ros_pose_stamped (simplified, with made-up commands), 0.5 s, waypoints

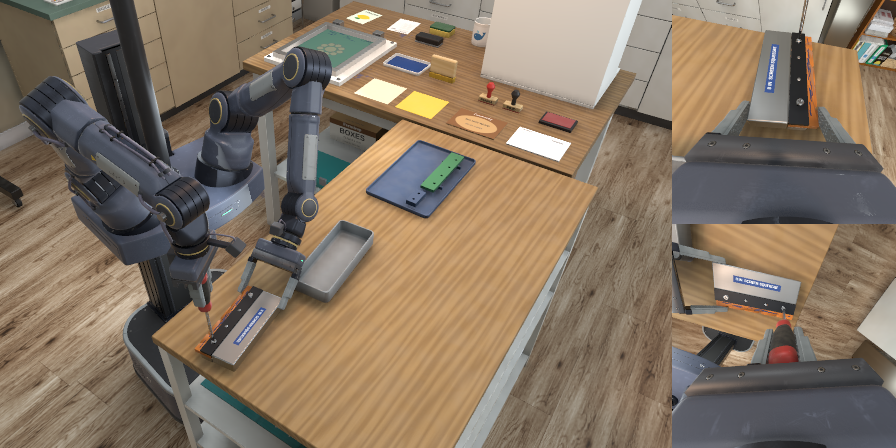R 535 -236 179, 0 0 -100, 57 -82 0, 29. L 504 -81 23, 26 -78 -58, -95 -31 0, 96. Camera 1221 -571 996, -53 53 -66, 71 71 1
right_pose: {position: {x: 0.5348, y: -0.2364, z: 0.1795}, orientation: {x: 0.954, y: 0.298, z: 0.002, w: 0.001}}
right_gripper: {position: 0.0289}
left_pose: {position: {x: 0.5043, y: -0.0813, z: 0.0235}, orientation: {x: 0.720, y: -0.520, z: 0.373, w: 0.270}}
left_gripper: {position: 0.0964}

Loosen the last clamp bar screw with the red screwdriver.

right_pose: {position: {x: 0.5341, y: -0.2362, z: 0.1725}, orientation: {x: 0.794, y: 0.609, z: 0.002, w: -0.003}}
right_gripper: {position: 0.0000}
left_pose: {position: {x: 0.5041, y: -0.0815, z: 0.0235}, orientation: {x: 0.719, y: -0.520, z: 0.372, w: 0.270}}
left_gripper: {position: 0.0874}
